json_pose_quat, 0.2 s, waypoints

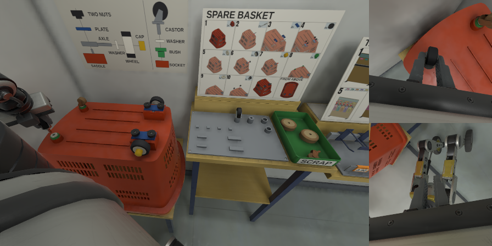R 325 -222 971, -28 46 -84, -10 -89 -45, 13. L 137 625 905, 15 46 -88, 95 -31 -1, 21. Base. Head 35 44. Camera 107 47 1246, 59 41 -69, 57 -82 0
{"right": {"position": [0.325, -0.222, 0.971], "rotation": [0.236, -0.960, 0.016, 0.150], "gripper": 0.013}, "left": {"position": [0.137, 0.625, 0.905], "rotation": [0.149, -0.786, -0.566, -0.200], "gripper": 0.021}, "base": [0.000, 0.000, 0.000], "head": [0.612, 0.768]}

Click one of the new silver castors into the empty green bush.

{"right": {"rotation": [0.236, -0.960, 0.016, 0.149]}, "left": {"position": [0.138, 0.624, 0.901], "rotation": [0.157, -0.782, -0.564, -0.213], "gripper": 0.000}, "head": [0.610, 0.768]}
